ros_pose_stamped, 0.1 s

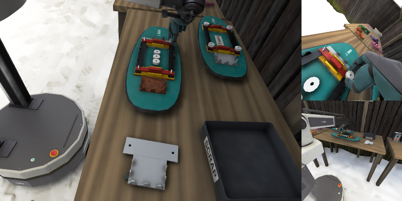R 765 93 922, 1 0 -100, -17 99 0, 19, tips 16 29 122, 24 63 123, 6 65 123, -8 29 65, -17 31 57. Base. Camera 684 -661 1338, 3 68 -73, 99 7 10
pose: {position: {x: 0.7647, y: 0.0927, z: 0.9217}, orientation: {x: -0.085, y: 0.996, z: -0.001, w: 0.003}}
gripper: {position: 0.0195}
thumb: {thumb_x: 0.0159, thumb_y: 0.0294, thumb_z: 0.1215}
index: {index_x: 0.0239, index_y: 0.0629, index_z: 0.1226}
middle: {middle_x: 0.0064, middle_y: 0.0649, middle_z: 0.1231}
ring: {ring_x: -0.0078, ring_y: 0.0286, ring_z: 0.0645}
little: {little_x: -0.0169, little_y: 0.0313, little_z: 0.0566}
base: {forward: 0.0000, left: 0.0000, turn_left: 0.000}

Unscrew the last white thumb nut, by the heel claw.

pose: {position: {x: 0.7652, y: 0.0925, z: 0.9220}, orientation: {x: -0.305, y: 0.952, z: 0.000, w: -0.001}}
gripper: {position: 0.0048}
thumb: {thumb_x: 0.0172, thumb_y: 0.0425, thumb_z: 0.1174}
index: {index_x: 0.0226, index_y: 0.0560, index_z: 0.1211}
middle: {middle_x: 0.0063, middle_y: 0.0572, middle_z: 0.1204}
ring: {ring_x: -0.0080, ring_y: 0.0289, ring_z: 0.0633}
little: {little_x: -0.0164, little_y: 0.0313, little_z: 0.0573}
base: {forward: 0.0000, left: 0.0000, turn_left: -0.001}
